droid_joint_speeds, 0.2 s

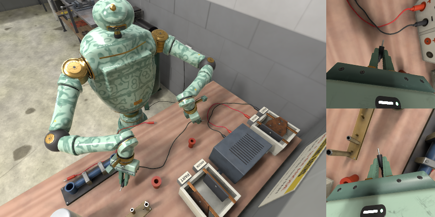R joints 61 43 -63 103 90 -133 -28, 508 -303 78, 25 -37 -89, -83 -56 0, 12. L joints 78 31 -87 105 107 -136 5, 471 193 75, 21 39 -90, 89 -45 1, 13. Torso joints 399. Base. Camera 801 -320 842, -51 41 -76, 62 79 0

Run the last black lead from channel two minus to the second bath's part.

[0.25, 0.08, -0.11, 0.48, 0.54, -0.36, 0.27, 1.00, 0.27, 0.09, -0.03, 0.39, 0.31, -0.13, -0.08, 1.00, 0.000, 0.000, 0.000, 0.00]
